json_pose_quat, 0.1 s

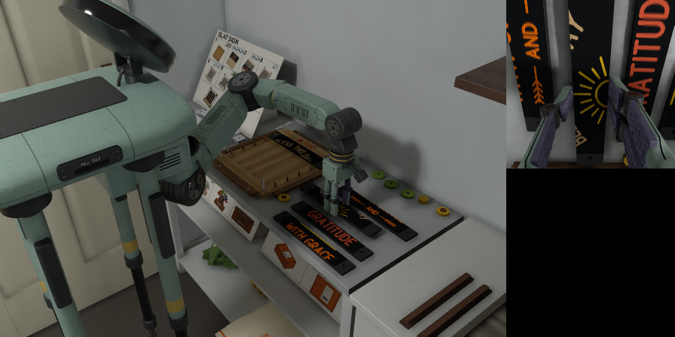R 584 -228 32, 0 0 -100, -100 -1 0, 44. Base. Camera -186 -972 848, 46 70 -55, 81 -58 -5
{"arm": {"position": [0.584, -0.228, 0.032], "rotation": [0.002, 0.711, -0.703, 0.000], "gripper": 0.044}, "base": [0.000, 0.000, 0.000]}

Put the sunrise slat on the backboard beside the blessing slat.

{"arm": {"position": [0.590, -0.200, 0.056], "gripper": 0.038}}
